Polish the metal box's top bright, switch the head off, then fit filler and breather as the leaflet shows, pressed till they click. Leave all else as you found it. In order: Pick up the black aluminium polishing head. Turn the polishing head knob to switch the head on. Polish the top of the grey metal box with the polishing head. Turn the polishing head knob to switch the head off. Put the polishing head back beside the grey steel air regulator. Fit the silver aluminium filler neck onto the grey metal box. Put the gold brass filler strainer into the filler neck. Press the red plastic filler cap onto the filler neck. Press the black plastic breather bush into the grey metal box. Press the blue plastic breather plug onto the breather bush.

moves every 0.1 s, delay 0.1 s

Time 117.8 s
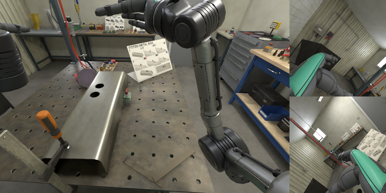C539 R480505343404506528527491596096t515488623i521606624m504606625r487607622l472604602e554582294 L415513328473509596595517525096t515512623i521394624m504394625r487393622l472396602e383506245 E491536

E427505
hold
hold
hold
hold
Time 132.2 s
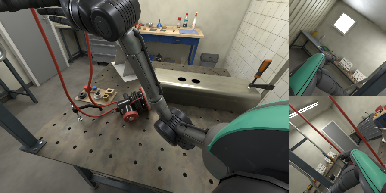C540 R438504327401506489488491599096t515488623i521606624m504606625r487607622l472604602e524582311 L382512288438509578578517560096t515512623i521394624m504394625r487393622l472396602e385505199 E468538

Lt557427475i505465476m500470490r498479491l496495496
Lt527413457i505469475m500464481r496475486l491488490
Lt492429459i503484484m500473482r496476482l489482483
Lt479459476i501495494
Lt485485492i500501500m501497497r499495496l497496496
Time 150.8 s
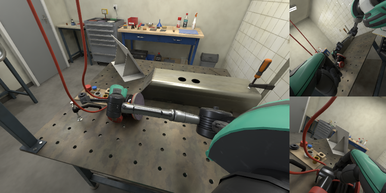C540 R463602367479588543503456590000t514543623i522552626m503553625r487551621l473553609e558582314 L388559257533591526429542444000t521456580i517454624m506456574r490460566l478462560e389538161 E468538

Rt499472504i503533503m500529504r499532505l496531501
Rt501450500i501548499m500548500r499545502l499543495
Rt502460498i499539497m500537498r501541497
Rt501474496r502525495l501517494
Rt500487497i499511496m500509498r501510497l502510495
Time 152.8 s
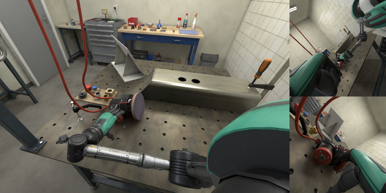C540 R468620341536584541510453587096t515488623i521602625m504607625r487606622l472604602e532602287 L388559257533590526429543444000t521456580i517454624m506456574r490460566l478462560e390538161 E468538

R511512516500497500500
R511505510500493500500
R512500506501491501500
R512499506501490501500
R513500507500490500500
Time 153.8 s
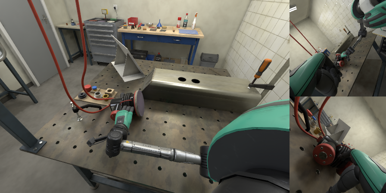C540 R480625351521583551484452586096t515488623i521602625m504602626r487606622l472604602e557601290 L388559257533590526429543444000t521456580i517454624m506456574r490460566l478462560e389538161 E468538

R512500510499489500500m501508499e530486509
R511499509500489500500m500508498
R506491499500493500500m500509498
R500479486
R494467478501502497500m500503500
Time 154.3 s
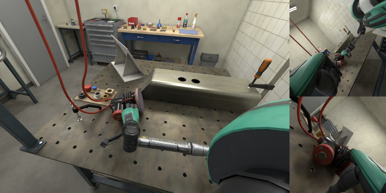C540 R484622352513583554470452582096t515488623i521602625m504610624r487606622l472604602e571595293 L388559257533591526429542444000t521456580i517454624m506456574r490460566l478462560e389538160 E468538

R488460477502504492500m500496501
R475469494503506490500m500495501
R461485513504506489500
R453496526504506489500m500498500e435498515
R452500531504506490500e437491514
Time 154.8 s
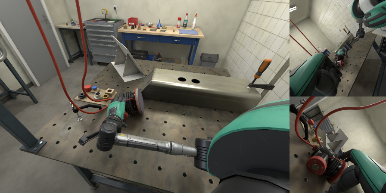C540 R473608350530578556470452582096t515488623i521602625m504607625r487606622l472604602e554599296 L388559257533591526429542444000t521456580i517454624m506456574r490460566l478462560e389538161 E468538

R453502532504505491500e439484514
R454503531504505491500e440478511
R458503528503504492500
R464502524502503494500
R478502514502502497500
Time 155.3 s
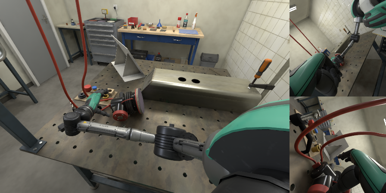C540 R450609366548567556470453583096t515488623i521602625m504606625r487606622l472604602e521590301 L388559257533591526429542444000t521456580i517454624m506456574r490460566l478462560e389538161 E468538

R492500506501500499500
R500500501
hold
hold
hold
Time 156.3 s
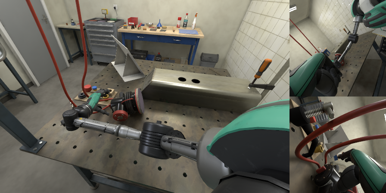C540 R450617374554567551479452585096t515488623i521602625m504606625r487606622l472604602e510584300 L388559257533591526429542444000t521456580i517454624m506456574r490460566l478462560e389538161 E468538

R514521517501504501500e495488508
R515520515500502501500e500494506
R514516513e503498504
R512513510e504502502
R510510507e503502502
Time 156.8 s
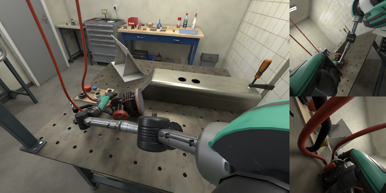C540 R457628382556567549484451586096t517488623i521602625m504606625r487606622l472604602e508579303 L388559257533591526429542444000t521456580i517454624m506456574r490460566l478462560e389538160 E468538

R506506504t498500500e502502502
hold
Rt498500500i500504499
Rt498500500
Rt498503501i500499500m500497500r500498500l500498501
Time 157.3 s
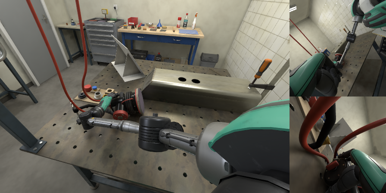C540 R459630384556567549484451586096t516487623i521605625m504606625r488606622l472604602e509580303 L388559257533591526429543444000t521456580i517454624m506456574r490460566l478462560e389538161 E468538

Rt499505501i500494501m500495500r500495500l500497502
Ri500492501m500494500
Rt499504501i500494500m500494500r499496500
Rt498508501i500495500m500494500r499496500l500498501
Ri500495500m500494500r499496500l500497502
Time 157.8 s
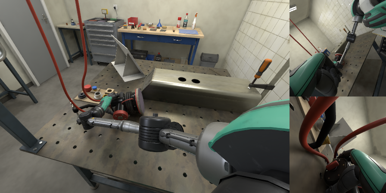C540 R459630384556567549484451586091t517491624i521596625m504599625r488601622l472601604e509580303 L388559257533591526429542444000t521456580i517454624m506456574r490460566l478462560e389538160 E468538

Ri500495500m500495500r500495500
Rt498504500i500499500m500495500r500495500l500497501
Rt498508501i500495500m500498500r500494500l500495502
Rt499530501i500485501m500493500r499493500l500493503
Rt501549495i500474499m500487499r499495500
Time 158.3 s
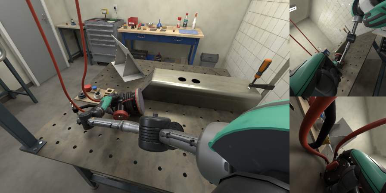C540 R459630384556567549484451586081t517497625i521593625m504594625r488594621l473592608e509580303 L388559257533591526429542444000t521456580i517454624m506456574r490460566l478462560e389538160 E468538

Rt502555491i500471498m500485499r500494500l500499500
Rt502554490i499470497m500483498
Rt501553490i499469497r500493501l500499500
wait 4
R500498500
hold
hold
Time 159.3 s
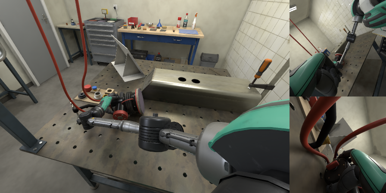C540 R459630384556567548484451586078t518500625i521592625m504593625r487594622l473587610e509580303 L388559257533591526429542444000t521456580i517454624m506456574r490460566l478462560e389538160 E468538

hold
R503495499500500505500
R505490498500500511500
R508485497499500514500t499553490r501494500
R509482496499500515500
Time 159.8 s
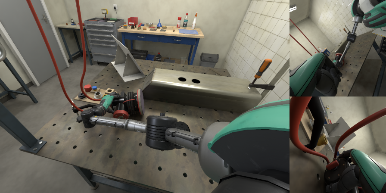C540 R460628383549572549488450586078t518500625i520592625m504593625r487593622l473587610e514582305 L388559257533591526429543444000t521456580i517454624m506456574r490460566l478462560e389538160 E468538

R511479496499500516500
R513476496500500516500
R515475495500500516500
R516475495500500516500t498553490l499501500
R516474495499499516500
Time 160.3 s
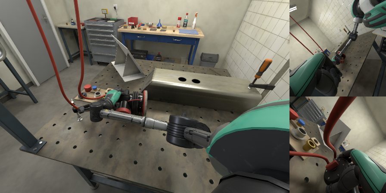C540 R465618381527583548502449586078t519500625i520592625m504593625r488593622l473587610e532586309 L388559257533590526429543444000t521456580i517454624m506456574r490460566l478462560e390538160 E468538

R517475495499499516500
R518477495499499516500
R519478495499499516500e533500500
R520480495499500516500e533499499
R521481496499500516500e533498497
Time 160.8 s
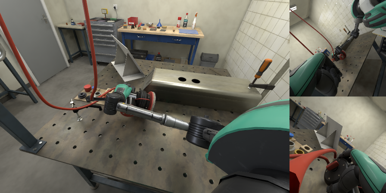C540 R473608378501588547514453587078t516500625i520592625m504593625r488594621l472589609e550588309 L388559257533591526429543444000t521456580i517454624m506456574r490460566l478462560e389538160 E468538

R521483496499499516500e533498494
R522485496499500516500e534497493
R523486496499500515500
R524488496498500515500
R524489497498500515500
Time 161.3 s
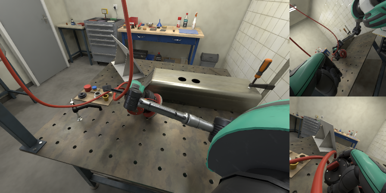C540 R484601377475585546526460588078t514500625i521592625m504593625r488594621l472589609e568586306 L388559257533591526429542444000t521456580i517454624m506456574r490460566l478462560e389538160 E468538

R522491498498500514500
R514494499499500509500t504553491m501483499
hold
R500498499
hold
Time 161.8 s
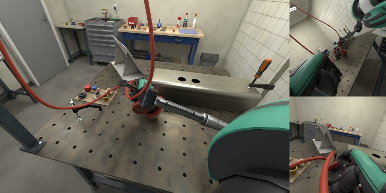C540 R490598376461580545532466588078t514500625i521592625m504593625r488594621l472589609e580583302 L388559257533591526429542444000t521456580i517454624m506456574r490460566l478462560e389538160 E468538

Rt505553491
hold
hold
hold
Rt506553490m500483498
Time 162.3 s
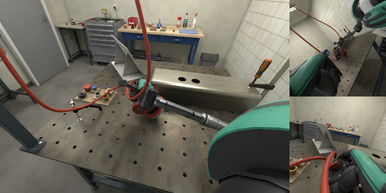C540 R490598376461580545532466588078t515500625i521592625m504593625r488594621l472589609e580583302 L388559257533591526429542444000t521456580i517454624m506456574r490460566l478462560e389538160 E468538

hold
hold
hold
hold
hold
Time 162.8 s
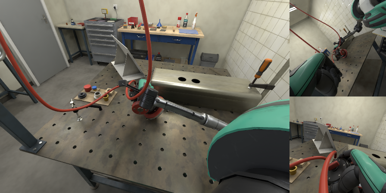C540 R491598376461580545531465588078t516500625i520592625m504593625r488594621l472589609e580583301 L388559257533591526429542444000t521456580i517454624m506456574r490460566l478462560e389538160 E468538

hold
hold
hold
hold
hold
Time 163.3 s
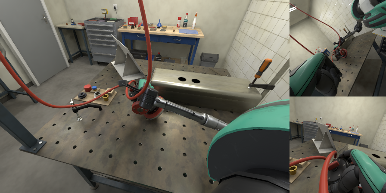C540 R491598376462581545532466588078t516500625i520592625m504593625r488594621l472589609e580583302 L388559257533591526429542444000t521456580i517454624m506456574r490460566l478462560e389538160 E468538

hold
hold
hold
hold
hold
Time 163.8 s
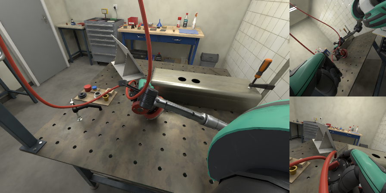C540 R491598376462581545532466588078t516500625i520592625m504593625r488594621l472589609e580583302 L388559257533591526429542444000t521456580i517454624m506456574r490460566l478462560e389538160 E468538

hold
hold
hold
hold
hold
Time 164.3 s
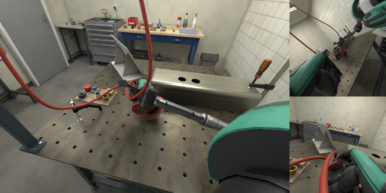C540 R490598376462581545532466588078t517500625i520592625m504593625r488594621l472589609e580583302 L388559257533591526429542444000t521456580i517454624m506456574r490460566l478462560e389538160 E468538

hold
hold
hold
R503495498499499505500
R505493496499498510500
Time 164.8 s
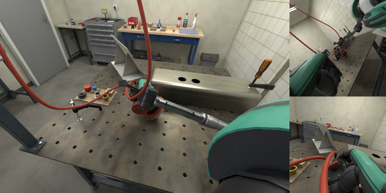C540 R491598376461580545532466589078t516500625i520592625m504593625r488594621l472589609e580583301 L388559257533591526429542444000t521456580i517454624m506456574r490460566l478462560e389538160 E468538

R505491494499497511500e517491494
R503491493498497511500e515491494
R501492493498497511500e513493494
R499493493499497511500e512495493
R499493493499497511500e510496494
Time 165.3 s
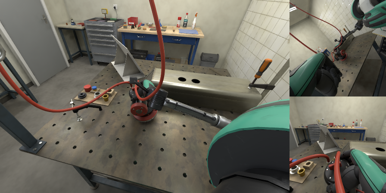C540 R492597373444572540533476591077t517501625i519592625m503593625r488592622l472589609e588580297 L388559257533591526429542444000t521456580i517454624m506456574r490460566l478462560e389538160 E468538

R499491493499497511500t502554489m501483498r500493500l500499500e510496493
R500494493499497510500e509496493
R499494493500497510500e508497493
R498495493499496510500i502470497l500499500
R498498494498496510500
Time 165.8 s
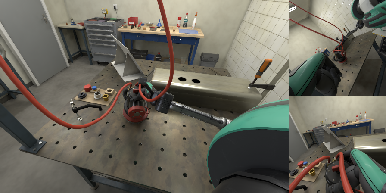C540 R490596370428561535532484593075t512502625i519591625m503593625r487592621l472587610e592579293 L388559257533591526429542444000t521456580i517454624m506456574r490460566l478462560e389538160 E468538

R499499495498497511500
R499501495498497511500m501482498l500498500
R500503495498497511500
R502505497497498511500
R504507498497498512500
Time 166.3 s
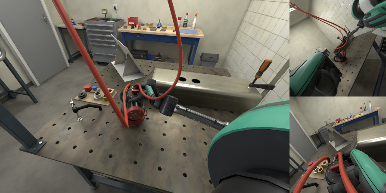C540 R488596369416548528528494596075t513502625i520591625m504593625r487593621l472586609e595581289 L388559257533591526429542444000t521456580i517454624m506456574r490460566l478462560e389538160 E468538

R505508499497498511500
R505508499497499507500
hold
hold
hold
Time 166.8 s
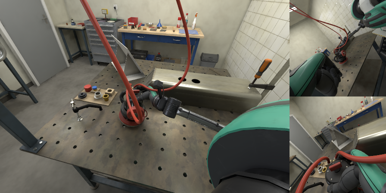C540 R489597369411539525526499597076t515501625i521591625m504593625r488593621l472587609e596582286 L388559257533591526429543444000t521456580i517454624m506456574r490460566l478462560e389538161 E468538

hold
hold
hold
hold
hold
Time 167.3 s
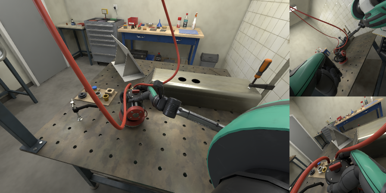C540 R489597369411539525526499597076t516501625i521591625m504593625r488593621l472587609e596582286 L388559257533591526429543444000t521456580i517454624m506456574r490460566l478462560e390538161 E468538

hold
hold
hold
hold
hold
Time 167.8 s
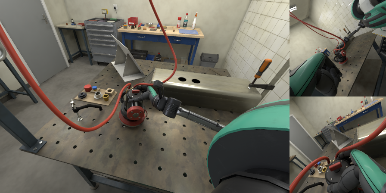C540 R489597369411539525526499597076t516501625i521591625m504593625r488593621l472587609e596582286 L388559257533591526429543444000t521456580i517454624m506456574r490460566l478462560e390538161 E468538

hold
hold
hold
hold
hold
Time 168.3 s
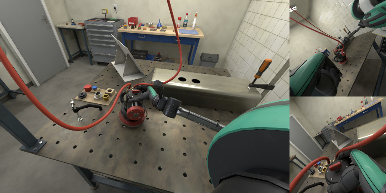C540 R489597369411539525526499597076t516501625i521591625m504593625r488593621l472587609e596582286 L388559257533591526429543444000t521456580i517454624m506456574r490460566l478462560e390538161 E468538

hold
hold
hold
hold
hold
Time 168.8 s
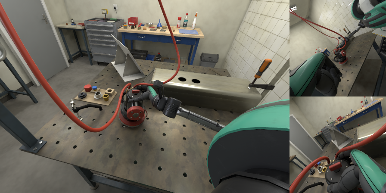C540 R489597369411539525526499597076t516501625i521591625m504593625r488593621l472587609e596582286 L388559257533591526429543444000t521456580i517454624m506456574r490460566l478462560e390538161 E468538

hold
hold
hold
hold
hold
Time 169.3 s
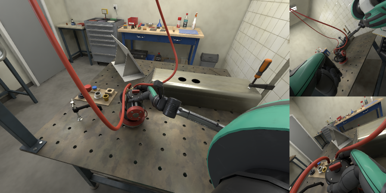C540 R489597369411539525526499597076t516501625i521591625m504593625r488593621l472587609e596582286 L388559257533591526429543444000t521456580i517454624m506456574r490460566l478462560e390538161 E468538

hold
hold
hold
hold
hold
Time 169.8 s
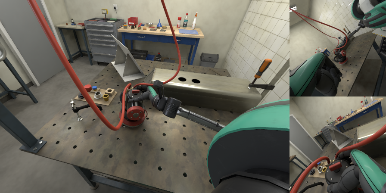C540 R489597369411539524526499597076t516501625i521591625m504593625r488593621l472587609e596582286 L388559257533591526429543444000t521456580i517454624m506456574r490460566l478462560e390538161 E468538

hold
hold
hold
hold
hold
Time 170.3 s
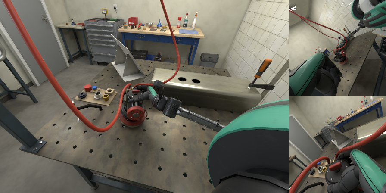C540 R489597369411539524526499597076t516501625i521591625m504593625r488593621l472587609e596582286 L388559257533591526429543444000t521456580i517454624m506456574r490460566l478462560e390538161 E468538

hold
hold
hold
hold
hold
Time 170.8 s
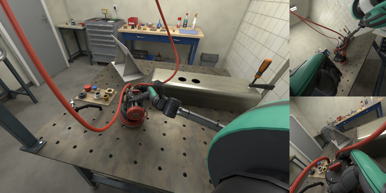C540 R489597369411539524526499597076t516501625i521591625m504593625r488593621l472587609e596582286 L388559257533591526429543444000t521456580i517454624m506456574r490460566l478462560e390538161 E468538

hold
hold
hold
hold
hold
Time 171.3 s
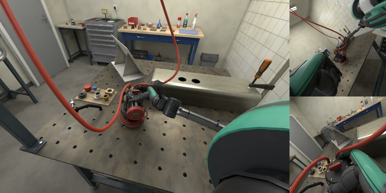C540 R489597369411539524526499597076t516501625i521591625m504593625r488593621l472587609e596582286 L388559257533591526429543444000t521456580i517454624m506456574r490460566l478462560e390538161 E468538

hold
hold
hold
hold
hold
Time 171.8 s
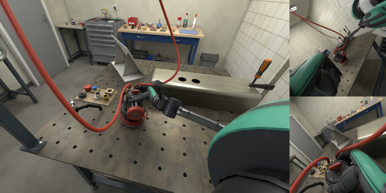C540 R489597369411539524526499597076t516501625i521591625m504593625r488593621l472587609e596582286 L388559257533591526429543444000t521456580i517454624m506456574r490460566l478462560e390538161 E468538

hold
hold
hold
hold
R497508501498500498500
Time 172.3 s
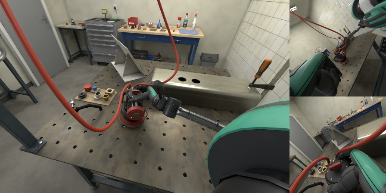C540 R489597369411539524526499597076t516501625i521591625m504593625r488593621l472587609e596582286 L388559257533591526429543444000t521456580i517454624m506456574r490460566l478462560e390538161 E468538

R491510502498500494500
R489511502497501492500
R490510502497501493500e490500514
R495509501497500496500e494499508
R501506500498500499500e498500502
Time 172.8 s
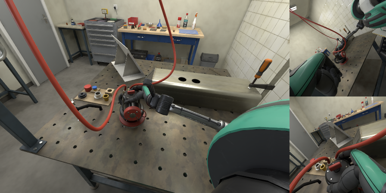C540 R483599370417550524526498596076t516501625i521591625m504593625r488593621l472587609e592582292 L388559257533591526429543444000t521456580i517454624m506456574r490460566l478462560e390538160 E468538

R503506500e500501499
Re500501498
hold
hold
hold
